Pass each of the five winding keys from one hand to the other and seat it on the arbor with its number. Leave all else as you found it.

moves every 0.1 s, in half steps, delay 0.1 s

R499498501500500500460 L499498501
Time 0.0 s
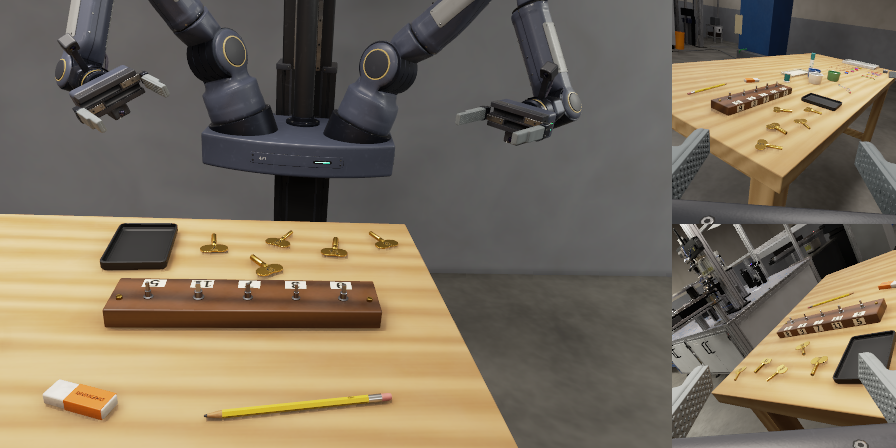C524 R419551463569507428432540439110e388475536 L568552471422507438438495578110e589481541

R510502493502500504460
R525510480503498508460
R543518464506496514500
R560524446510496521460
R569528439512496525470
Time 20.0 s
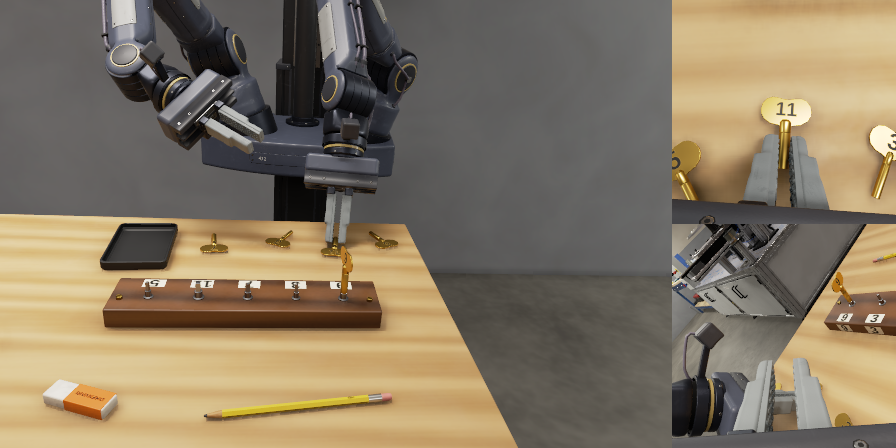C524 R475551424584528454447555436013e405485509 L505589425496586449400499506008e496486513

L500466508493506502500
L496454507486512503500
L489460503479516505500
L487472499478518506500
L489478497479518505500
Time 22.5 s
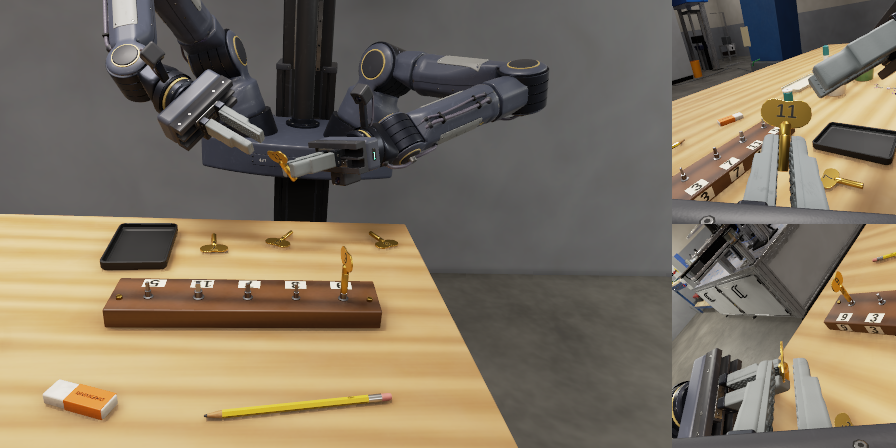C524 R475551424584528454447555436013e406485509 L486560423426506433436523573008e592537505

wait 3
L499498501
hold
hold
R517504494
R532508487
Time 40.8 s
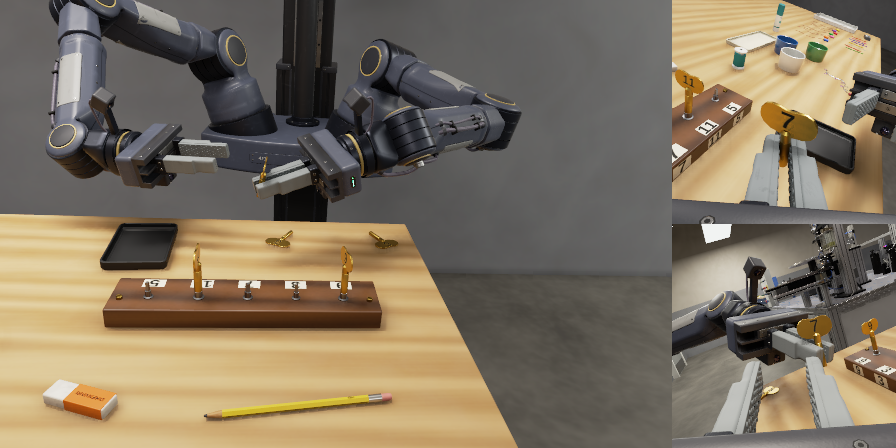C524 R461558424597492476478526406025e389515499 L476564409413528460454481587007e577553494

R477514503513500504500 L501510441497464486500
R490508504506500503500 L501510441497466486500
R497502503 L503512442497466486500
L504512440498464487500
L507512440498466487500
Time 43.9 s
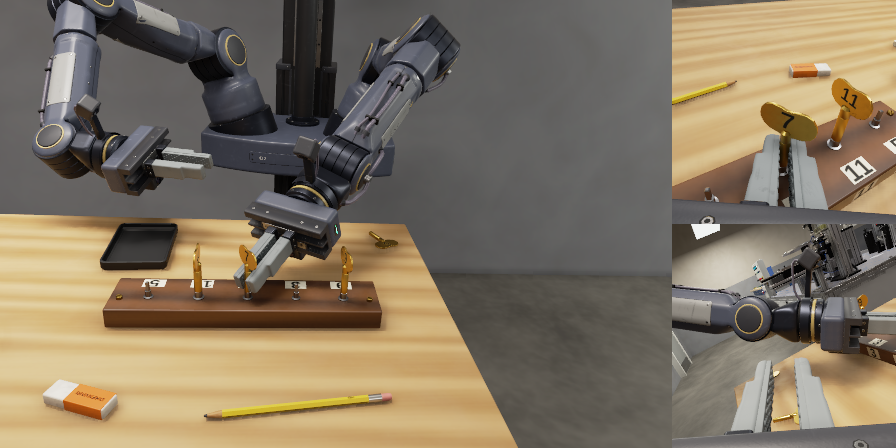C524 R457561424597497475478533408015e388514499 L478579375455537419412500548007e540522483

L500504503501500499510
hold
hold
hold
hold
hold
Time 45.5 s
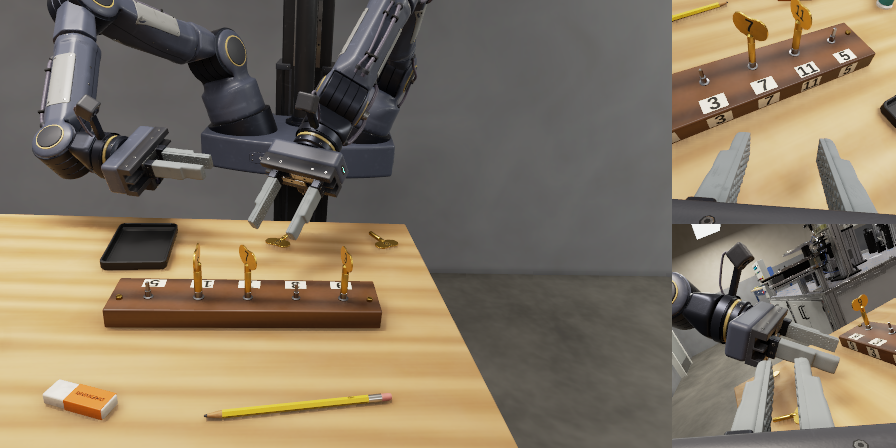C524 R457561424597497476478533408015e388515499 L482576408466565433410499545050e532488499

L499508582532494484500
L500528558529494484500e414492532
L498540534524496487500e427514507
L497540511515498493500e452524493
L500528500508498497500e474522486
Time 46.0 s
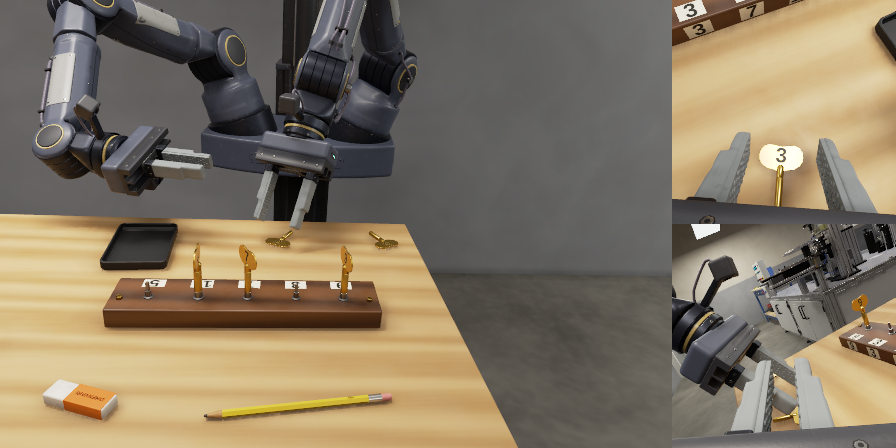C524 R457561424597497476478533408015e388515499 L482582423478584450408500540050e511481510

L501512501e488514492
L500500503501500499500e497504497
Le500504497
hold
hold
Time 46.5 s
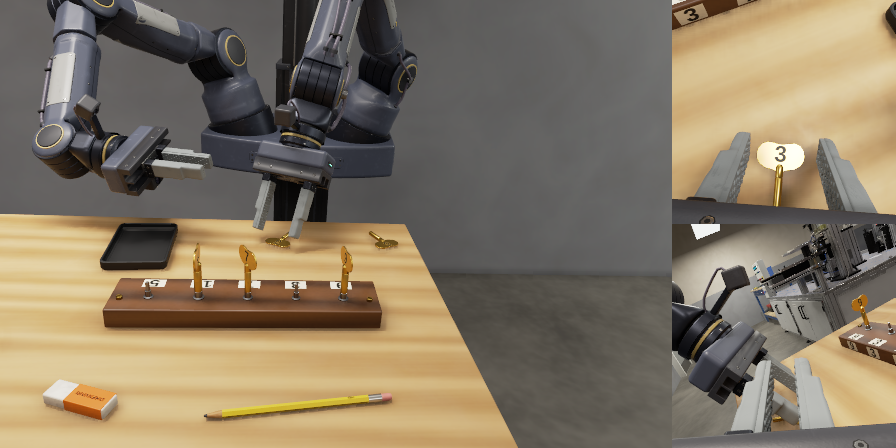C524 R457561424597497475478533408015e388514499 L482585423480586453408500540050e508483509

hold
hold
L504498501
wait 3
L501506501
L501514501
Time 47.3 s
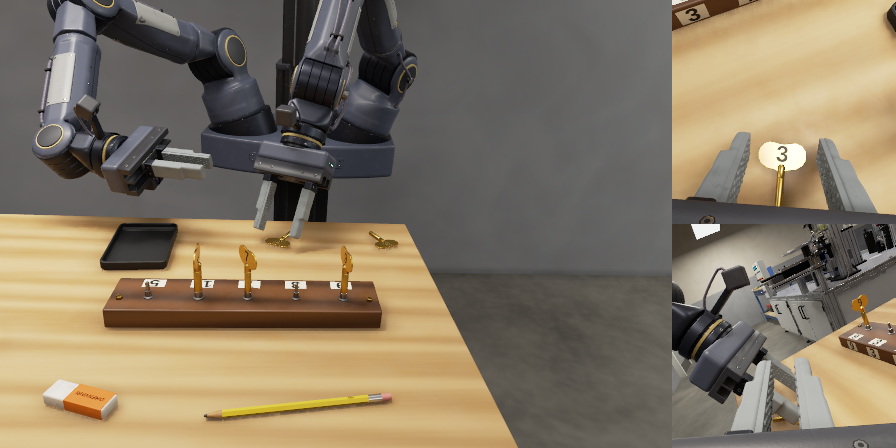C524 R457561424597497475478533408015e388515499 L482585423480586452408500540050e508483509

L501516501
L501514501
L501508501
hold
hold
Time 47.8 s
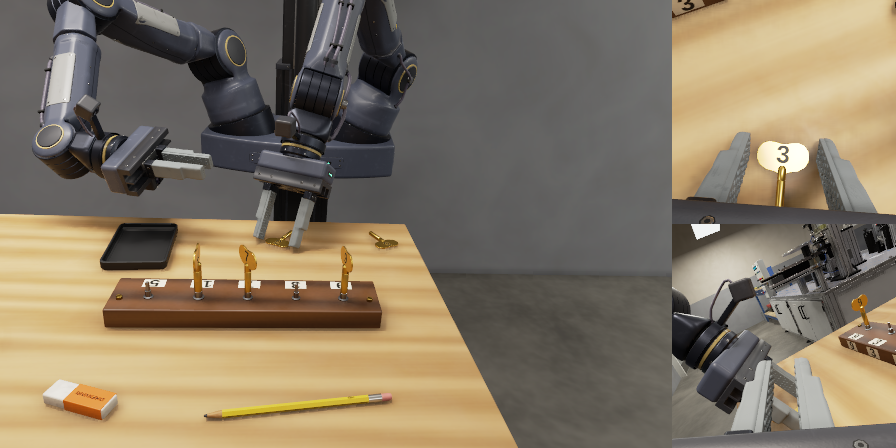C524 R457561424597497475478533408015e388515499 L482589423480586453408500540050e508485507

L501498501499500501460
L501498501499500501460
L501498501500500500460
hold
L500500503500500500460
L503500503500500500490
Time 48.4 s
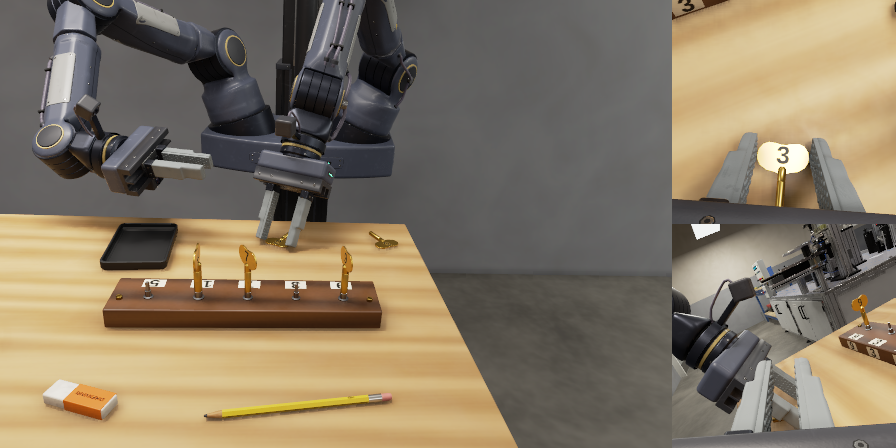C524 R457561424597497475478533408015e388515499 L482589423479585452408500540039e508485507

L503496503499500501490
L503476506496504504490
L502454507493508510500
L500452506489514517500
L501458501485518524500
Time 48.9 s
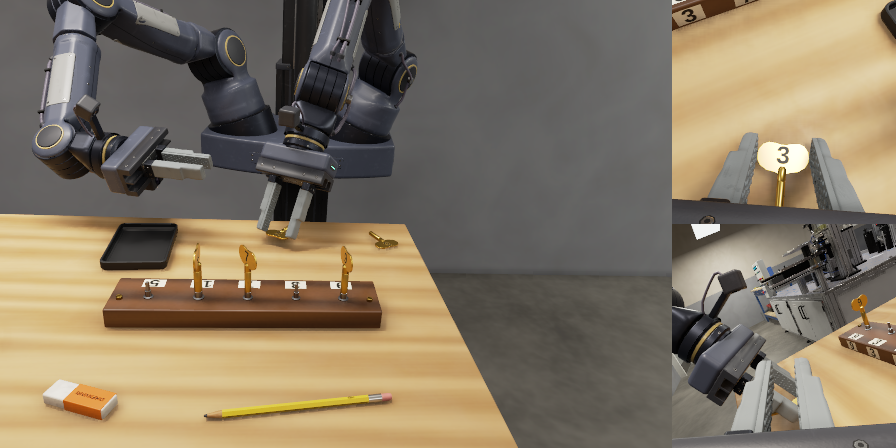C524 R457561424597497476478533408015e388515499 L482584424475583451409498542039e513482508

L503464497482520527500
L501468496479522527500
L498468496479522527500
L498468496479522527500
L500468497481522529500
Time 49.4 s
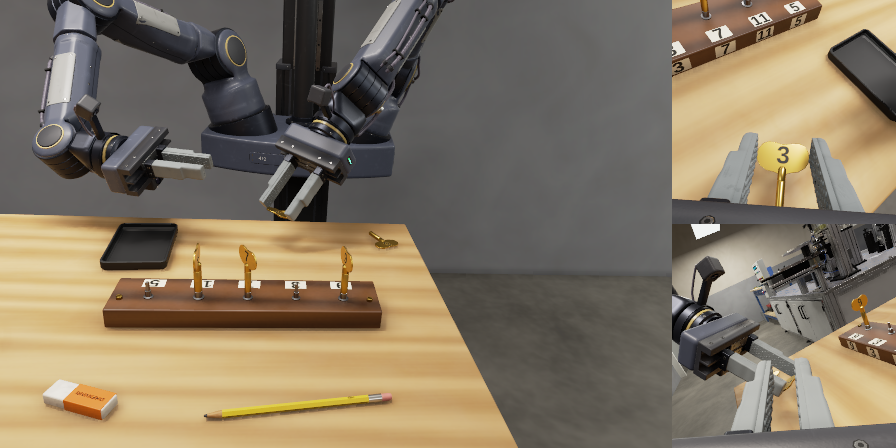C524 R457561424597497475478533408015e388515499 L482575423448566446421487559039e550486503

L500468497481522529500
L500468497479522527500
L503470497479520527500
L503470500481520529500
L501470501481522529500
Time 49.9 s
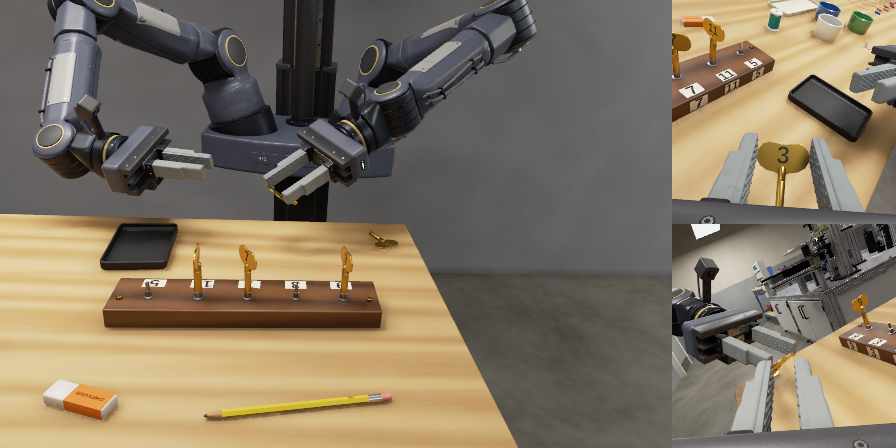C524 R458561424597497475478533408015e388515499 L482567422424541449438481576039e579512501

L500470500481522529500
R503498503 L503470500481522529500
R518498501500500503500 L504470501479520527500
R537498502500500506500 L503470503481520526500e497590497
R561496503500500508500 L503470503481520526500
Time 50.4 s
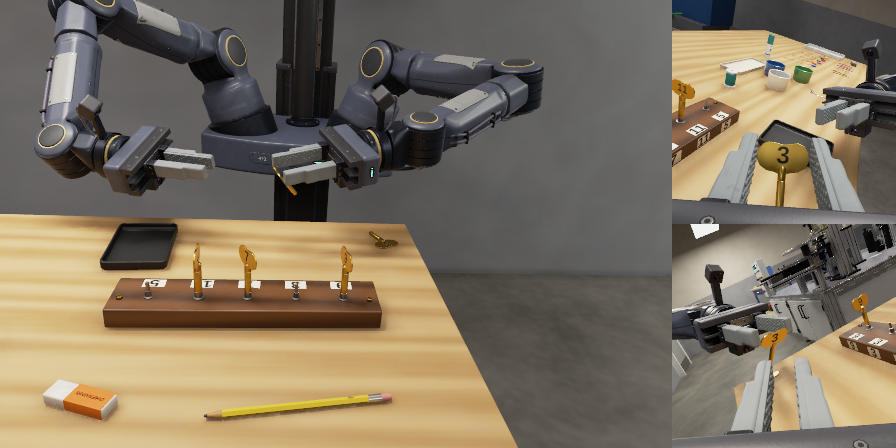C524 R459561424597498475478533408015e388514499 L483559421409510461460483590039e588539502

R574496501500500511500 L503474503484518523500
R578496502500500514500 L503478503488514519500
R569496503499500513500 L500484503490510513500
R554498504499500510500 L500492503
R535498503
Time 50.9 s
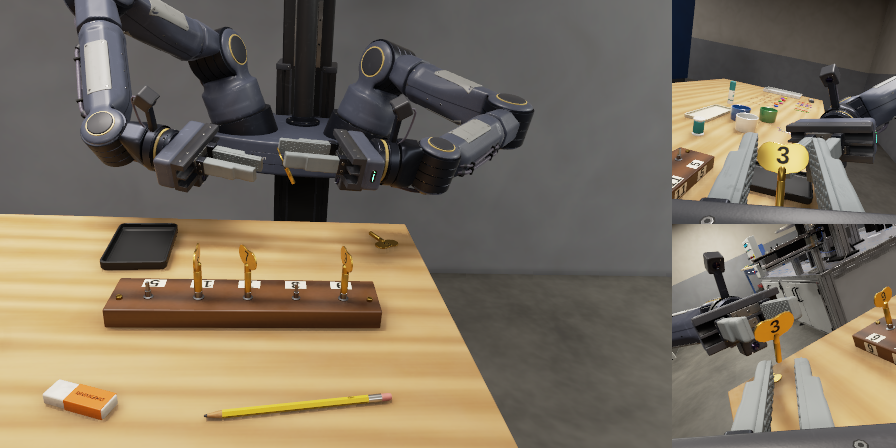C524 R477561424597508476474531408015e397509496 L484553421404488475476489597039e585554500

R514498503
R506498503
hold
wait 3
L497498503
hold
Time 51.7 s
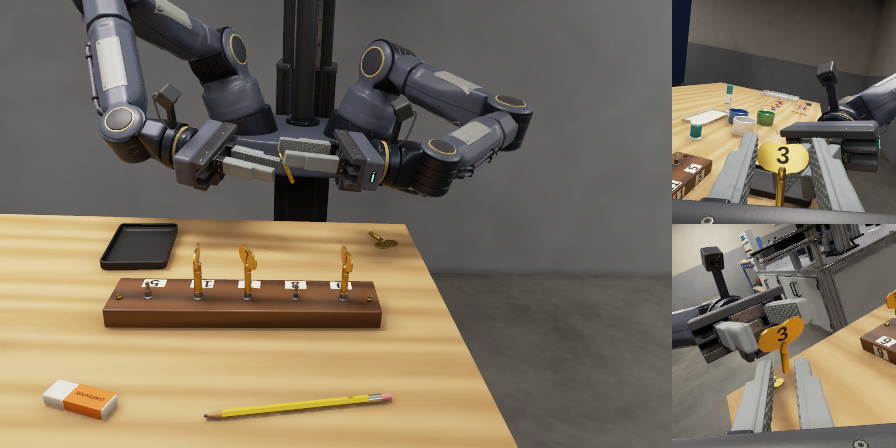C524 R482561424596510476474530408015e399508496 L484553421404488475477490597039e585554500

hold
hold
R513500498
R524502495
R527502495501500501500
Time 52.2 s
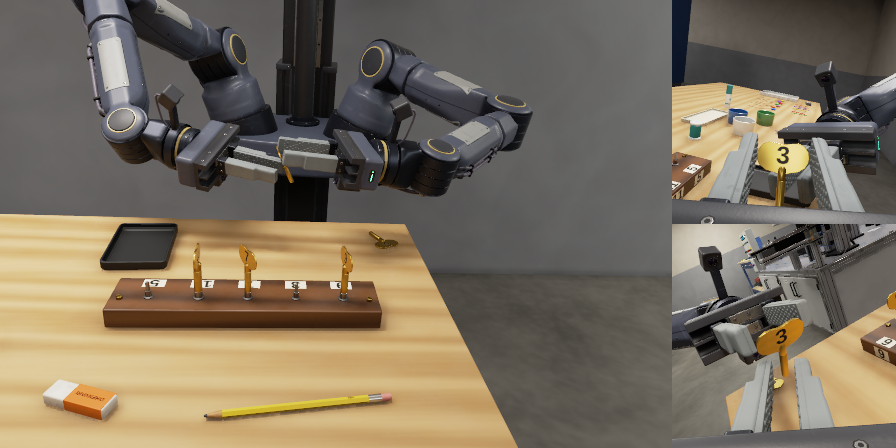C524 R484561424597510476474530408015e399508495 L483553422404488475477490597039e585554500

R521500495
R513500498
hold
R500498503
hold
R499498501500500500484
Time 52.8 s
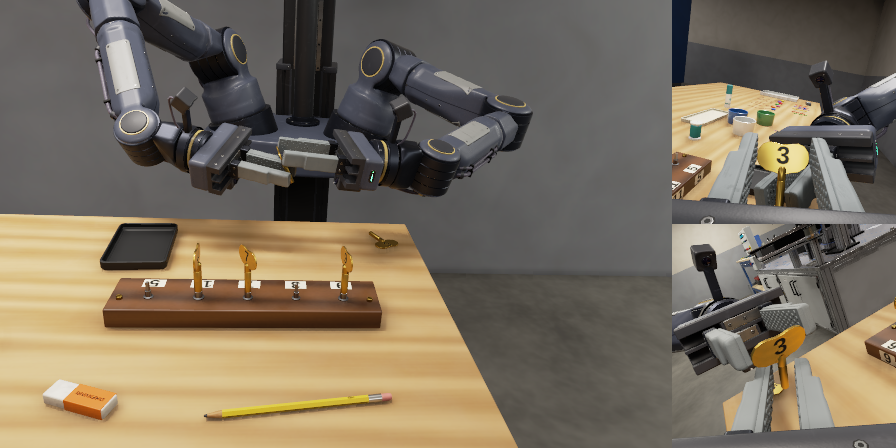C524 R488562423596510476474531409015e402509494 L483553422404488475477490597039e585554500

R499498501
hold
hold
hold
hold
L500498503500500500512
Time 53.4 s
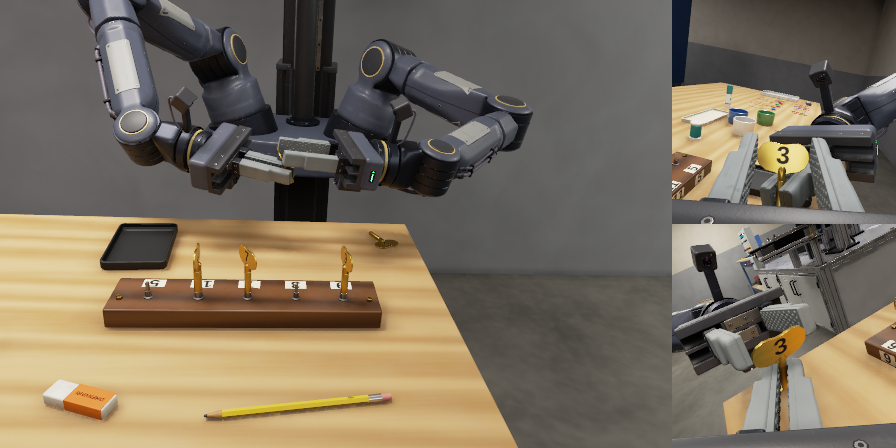C524 R488562423596510476474531408005e402509494 L483553422404488475476490597039e585554500

hold
hold
hold
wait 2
R499498501 L503500503
R490498490499504501500 L519502507
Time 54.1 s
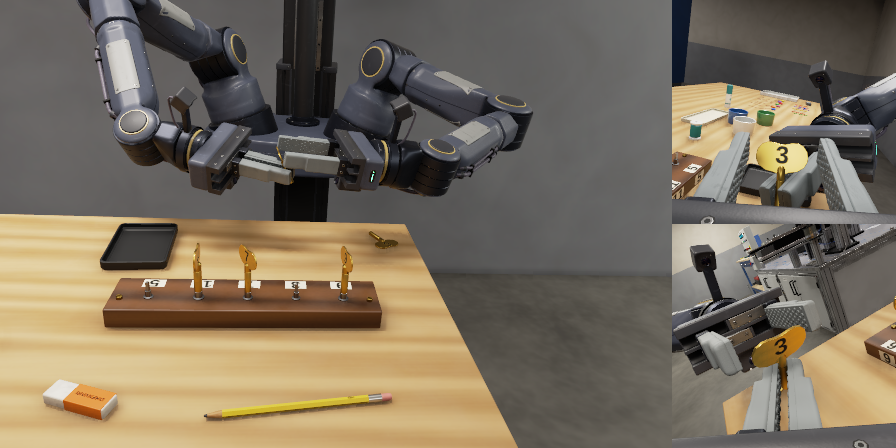C524 R488562423596511476474531409005e402509494 L484553422404488475477490597051e585554500

R482500475497508506500 L540504510500500500466
R493504455496516513500 L564504511500502497500
R510510438496524518500 L584504508
R520514433496528521500 L593502504500504494500e529484525
R517514427495530523500 L599500498500504492500e523480519
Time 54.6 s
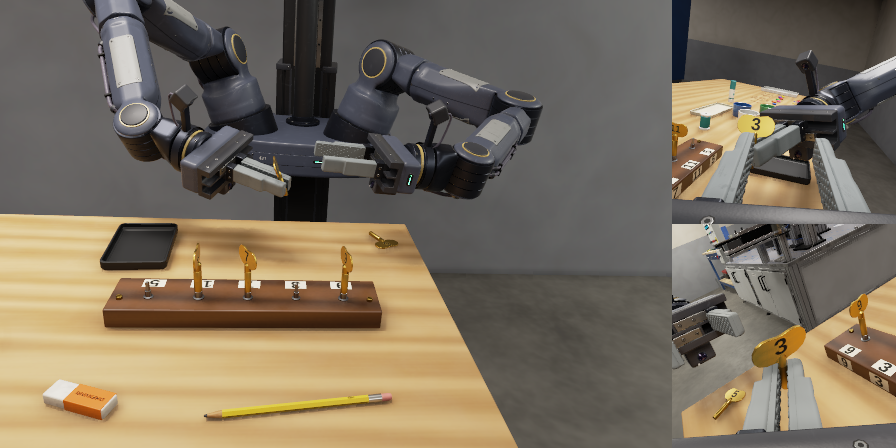C524 R487564411591520463459525412005e405508493 L499554423403489476477490597037e591552506

R517512427495530523500 L599500498500504492500e517480514
R517512427495530523500 L596502498500504492500
R517516427495530523500 L599502498501504490500
R513516429495528520500 L596500498503504491500
R511524430496526518500 L590500498501504493500
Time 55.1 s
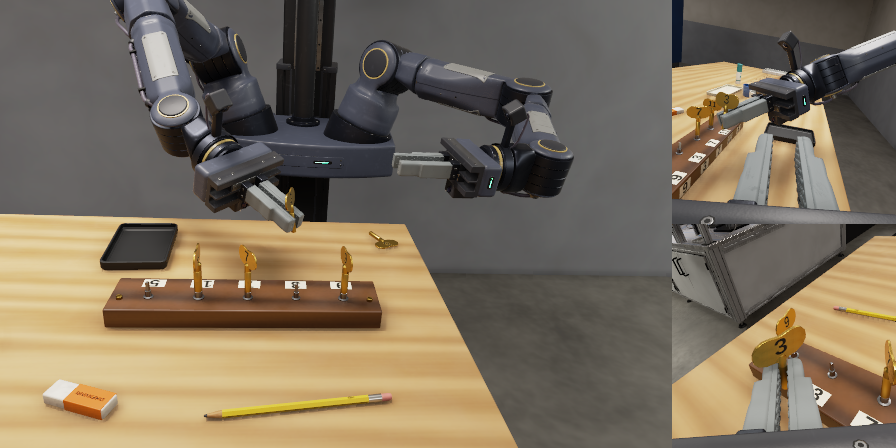C524 R492568391572535440433510426005e418509489 L527555422402498480480491598017e597546510

R510528435496522516500 L579500498500504494500
R509526450496516513500 L558498500500502494500
R505520466497512509500 L537498499
R501508484 L516498501500502497500
R498502496
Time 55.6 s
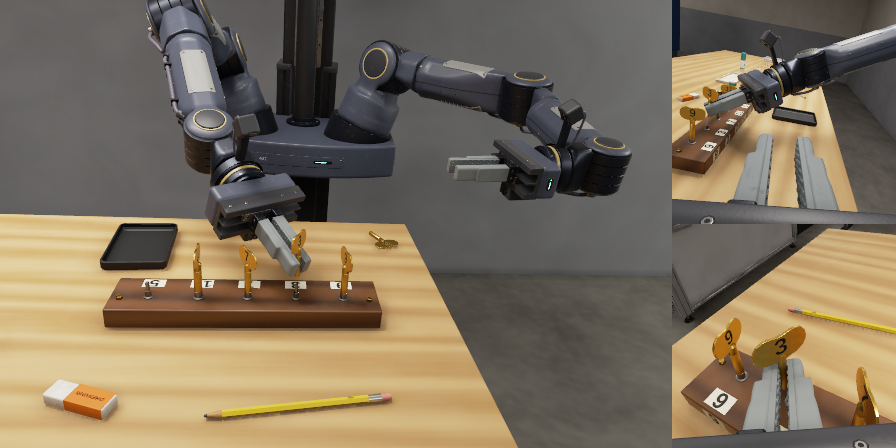C524 R494575377557541429422500437005e434516485 L544555421402502482481491598017e596543510

hold
hold
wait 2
R496498504
L496498502
R496498504
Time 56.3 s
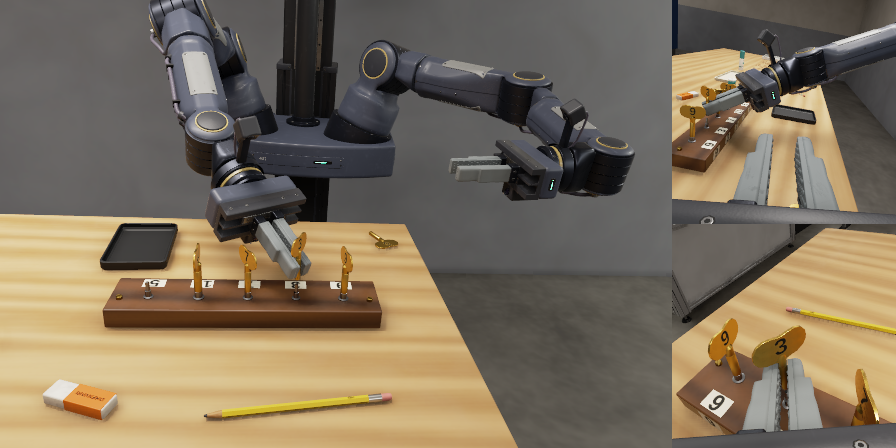C524 R494575377557541429422500437005e435517485 L544555421402503482482491598017e596543509

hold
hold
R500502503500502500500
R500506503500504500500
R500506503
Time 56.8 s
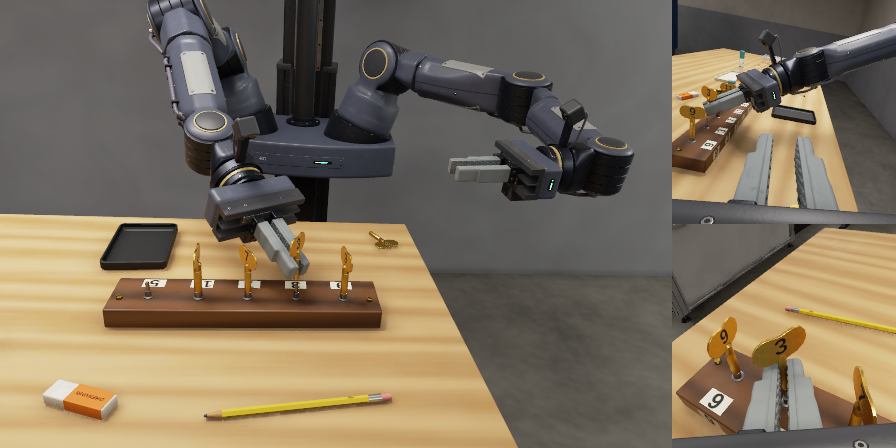C524 R494575377557541429422500438005e434517485 L544555421402503482482491598017e596543509

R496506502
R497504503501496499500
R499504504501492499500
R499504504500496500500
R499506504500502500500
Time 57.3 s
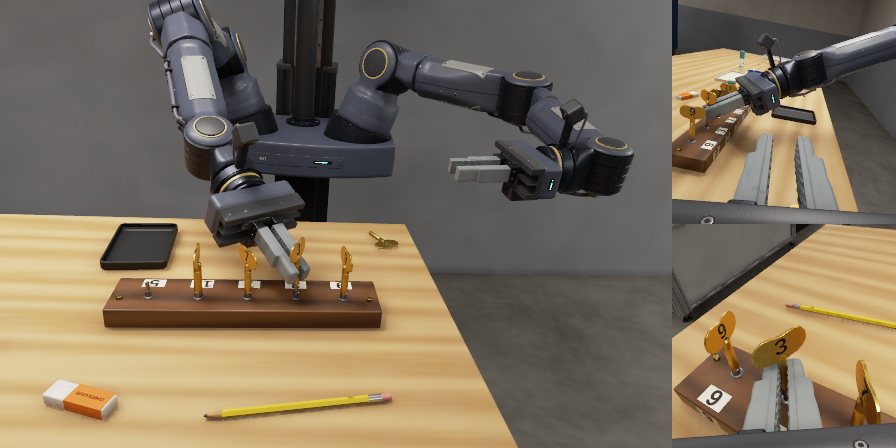C524 R494577377558541430423501436005e435518485 L544555421402503482482491598017e596543509

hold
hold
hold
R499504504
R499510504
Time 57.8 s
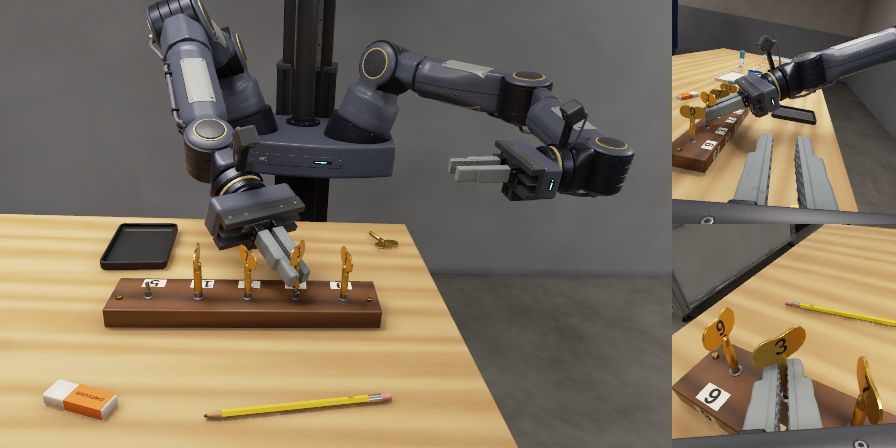C524 R494578377557541429422500437005e434519485 L544555421402503482482491598017e596543509

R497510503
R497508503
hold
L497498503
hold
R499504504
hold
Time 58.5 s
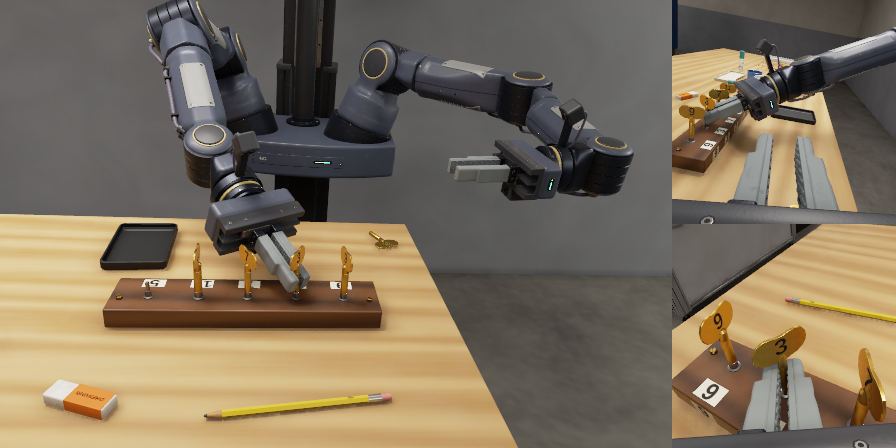C524 R494579377558541429422501437005e434520484 L544555421402503482482491598017e596543509

hold
R499504504500500500510
hold
hold
hold
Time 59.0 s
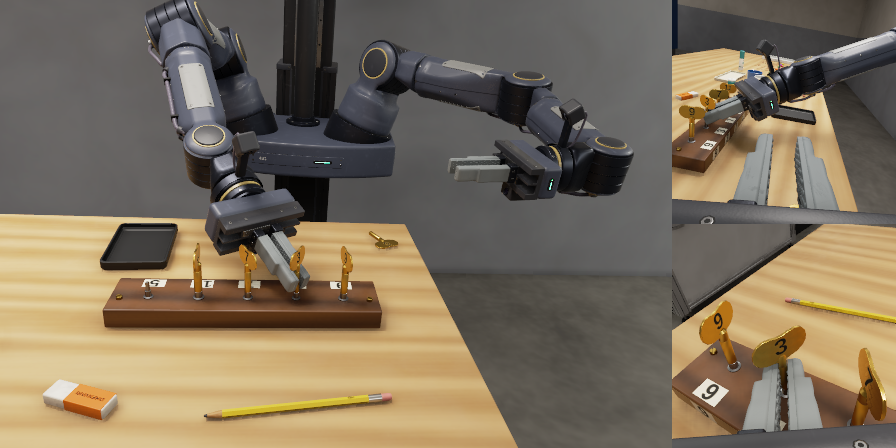C524 R494579377558540429422500437005e433521484 L544555421402503482482491598017e596543509

hold
hold
R493494504
R483488517
R475482535501502501535
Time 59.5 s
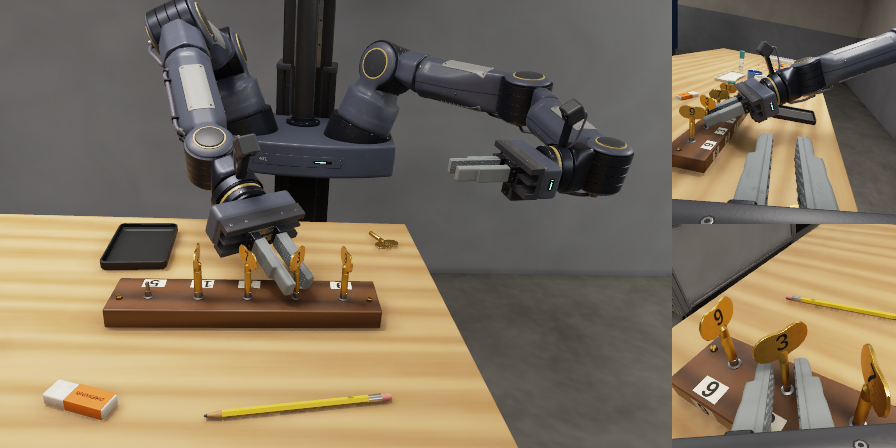C524 R494580377558541429422500437015e433520484 L544555421402503482482491598017e596543509

R486478555506502503500
R507480573510502507500
R534488583514504511500
R556496584519506512500
R563502579519506512500
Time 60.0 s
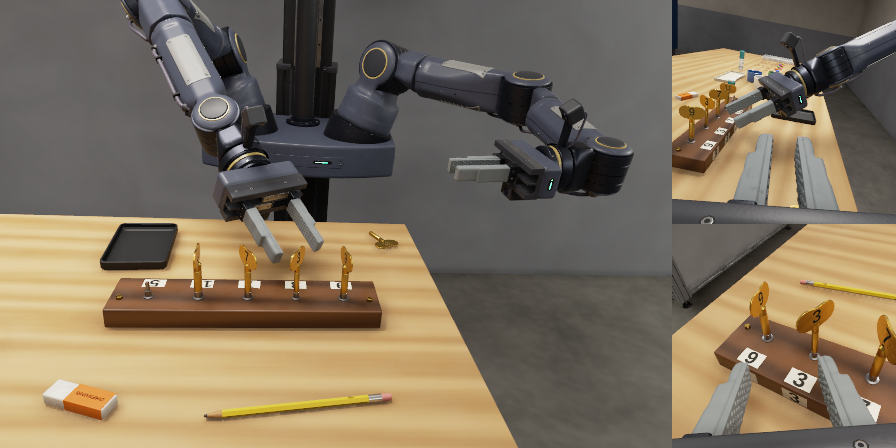C524 R494575392554548431421501439050e423508489 L544555421402503482482491598017e596543509

R561500578519506512500e657414562
R554502574517506514500e680430581
R555494572517506514500e679454594
R554498574519508512500e663484598 Le499510499
R557498577520508514500
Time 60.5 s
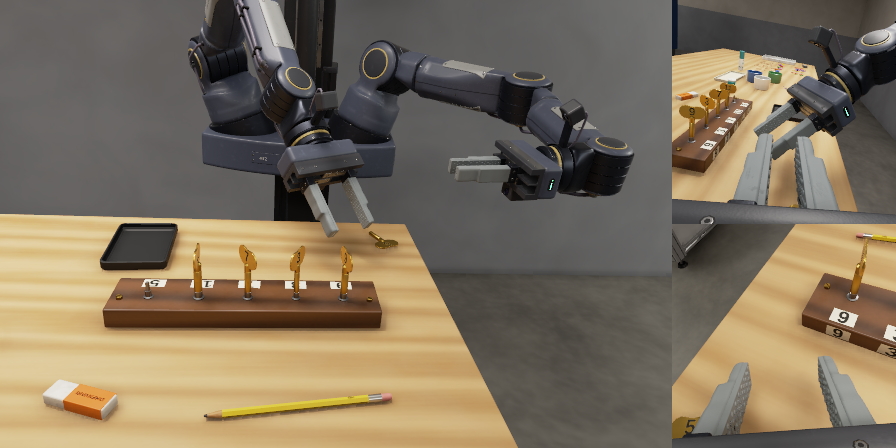C524 R511576412544565438417502444050e461489505 L544555421402503482482491598017e596543509

R557510574520508517500
R547528556520508517500
R533544537519506515500
R514544514513504510500
R504532501507504504500
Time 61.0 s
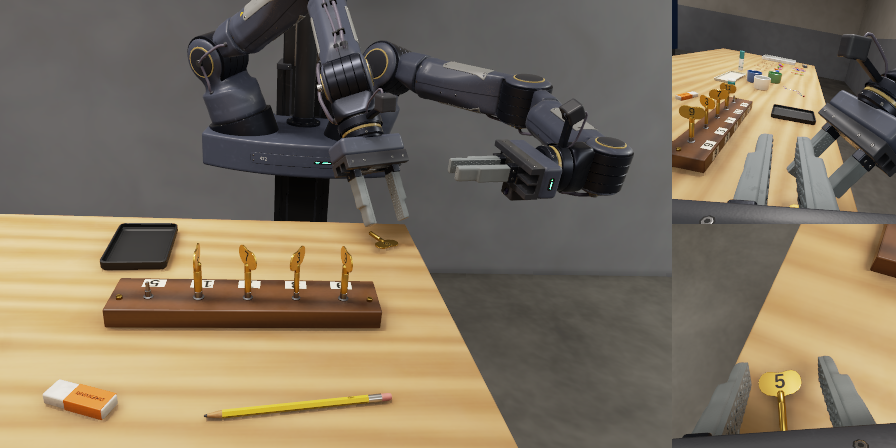C524 R525581427530581449414500449050e492496525 L544555421402503482482491598017e596544509

R499514499504502501500
hold
R497498503
hold
R499502501
R500510500
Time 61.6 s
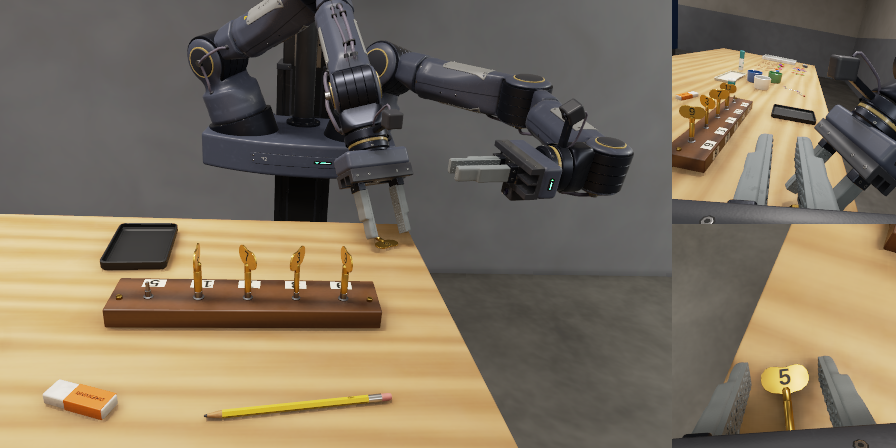C524 R525585427527583452413500451050e494500524 L544555421402503482482491598017e596544509

R500514500
R500514500
R499510501
R499504501
hold
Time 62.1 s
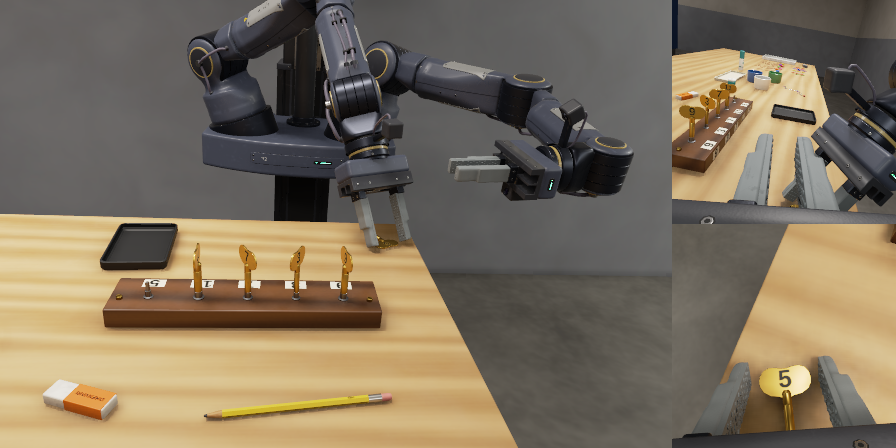C524 R526589427527583452413500451050e494502523 L544555421402503482482491598017e596544509

hold
R497498503499500499460
R497498503499500499460
R499498501500500500460
R499498501500500500460
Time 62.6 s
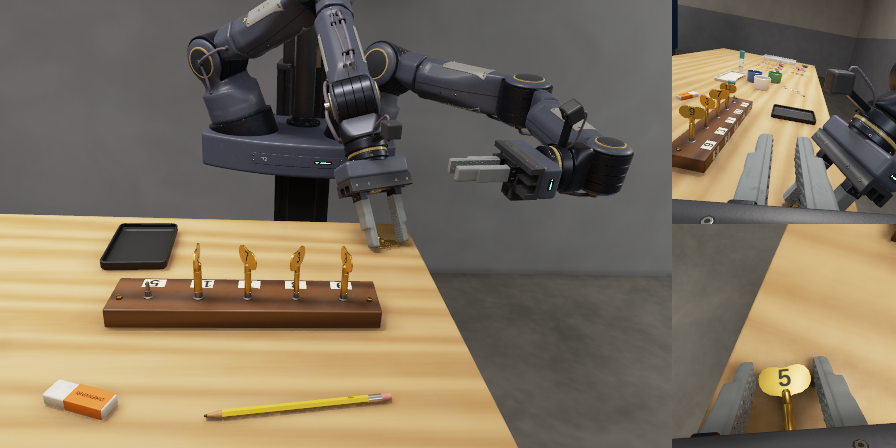C524 R526589427528583451413500451039e494502523 L544555421402503482482491598017e596544509

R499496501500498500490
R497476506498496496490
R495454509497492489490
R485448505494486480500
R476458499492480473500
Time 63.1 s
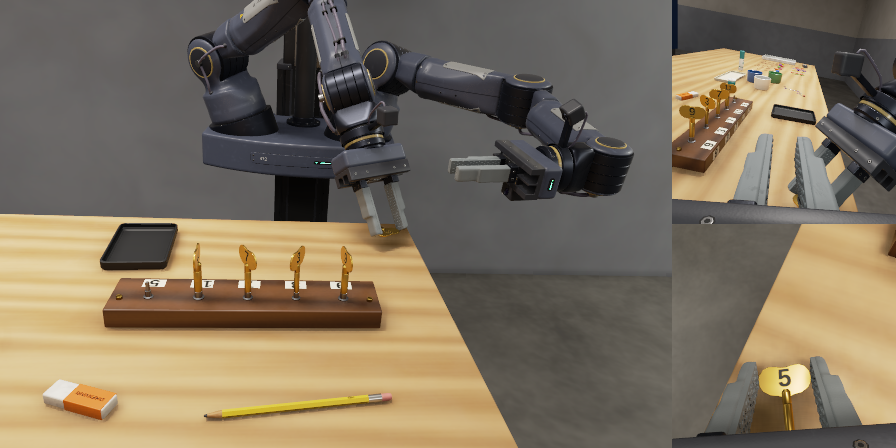C524 R525583428534580451416504447038e490497523 L544555421402503482482491598017e596544509

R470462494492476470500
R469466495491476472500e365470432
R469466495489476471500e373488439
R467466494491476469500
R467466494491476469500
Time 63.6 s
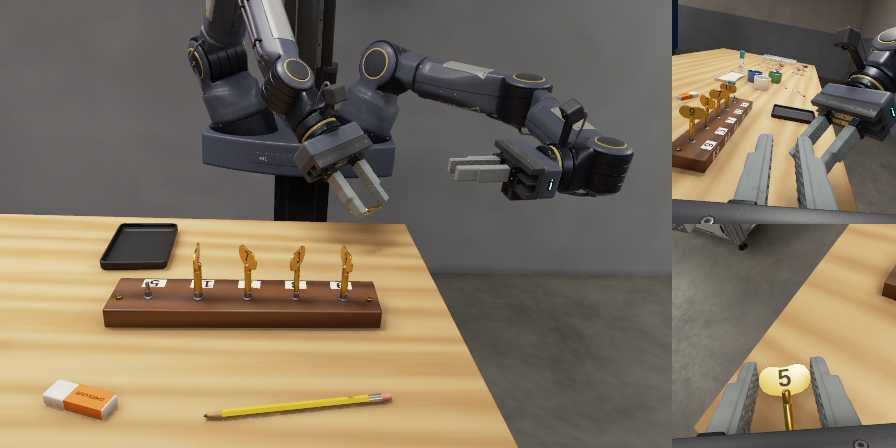C524 R517573426563563455432519430038e457485507 L544555421402503482482491598017e596544509

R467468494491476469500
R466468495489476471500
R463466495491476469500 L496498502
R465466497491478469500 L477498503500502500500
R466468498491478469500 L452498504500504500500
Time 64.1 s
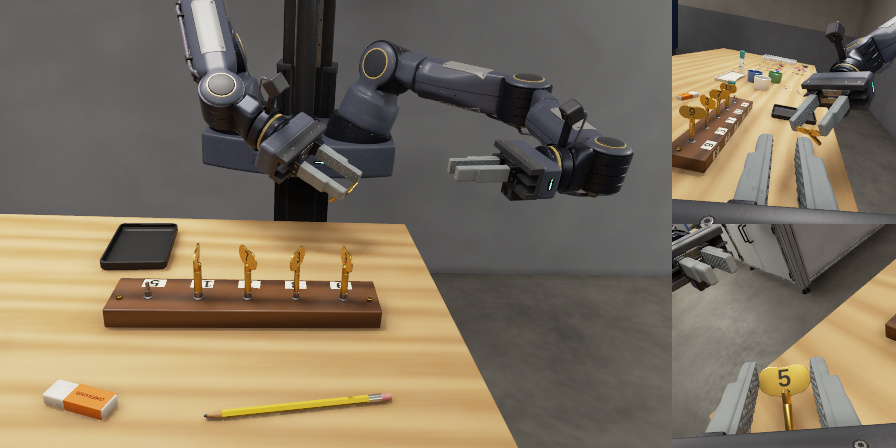C524 R508565424587538467456528415038e436490499 L543555421402503482482491598017e596544509

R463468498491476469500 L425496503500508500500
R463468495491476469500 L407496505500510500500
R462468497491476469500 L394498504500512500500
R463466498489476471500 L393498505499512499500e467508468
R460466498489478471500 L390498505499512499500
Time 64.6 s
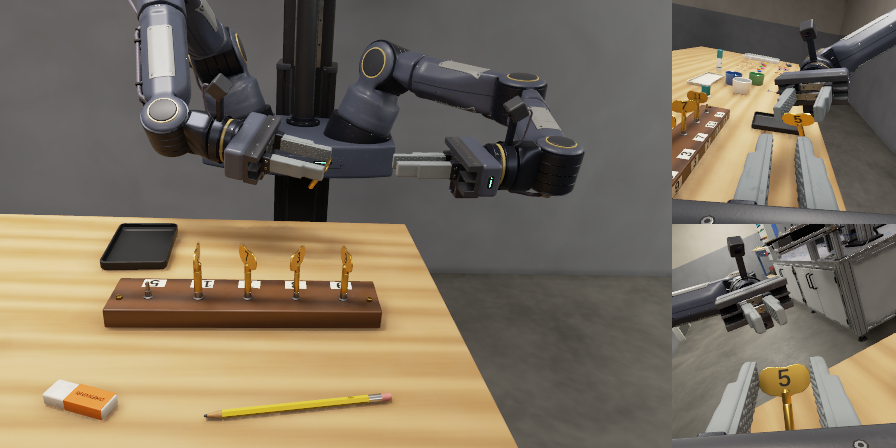C524 R499556423599510486484528406038e425501492 L520555421400503491491491599017e592543505

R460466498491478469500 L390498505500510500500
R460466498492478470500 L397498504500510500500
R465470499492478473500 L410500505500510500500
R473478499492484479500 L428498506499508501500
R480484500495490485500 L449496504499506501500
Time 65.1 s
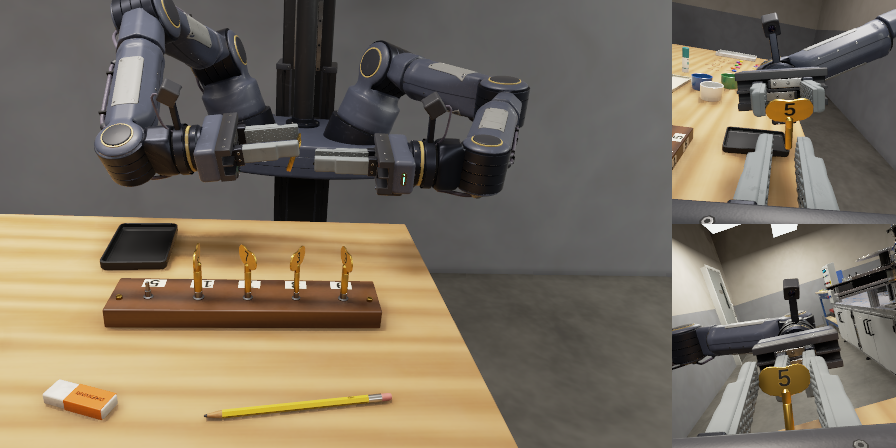C524 R489548422598484507510521403038e419517486 L493555422400503501501491600017e581544496

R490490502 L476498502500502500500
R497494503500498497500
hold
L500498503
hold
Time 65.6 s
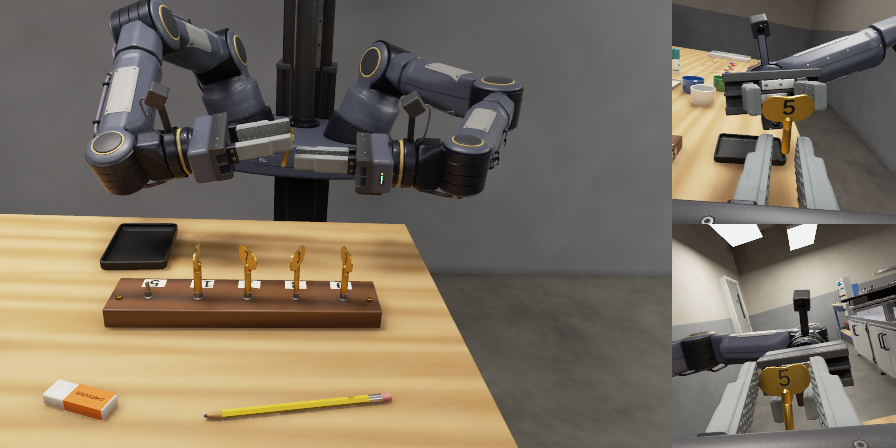C524 R487546422597479510514519403038e419522485 L488555423400503503503492600017e577544493

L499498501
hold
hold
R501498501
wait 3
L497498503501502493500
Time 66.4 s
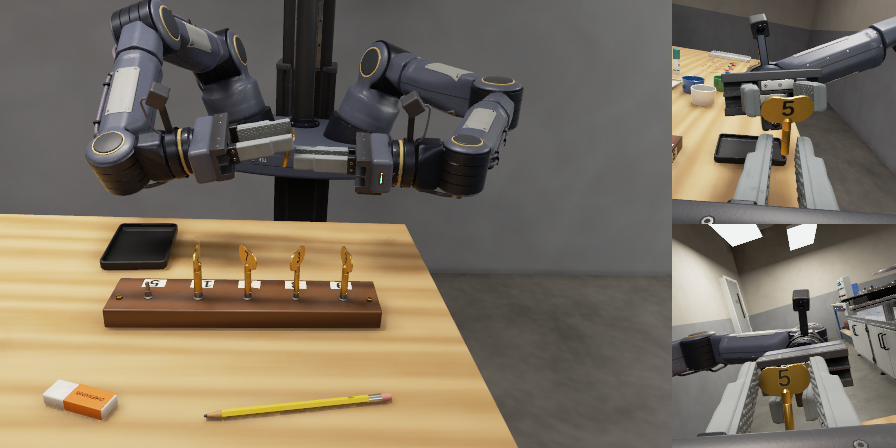C524 R487546422597479510514519403038e419522485 L488555423400503503503492600017e577544493

L497498503503504486500
L494496503502504483500
L490496504502504480500
L482500505503504486500e481482491
L476500505501502493500e483498489
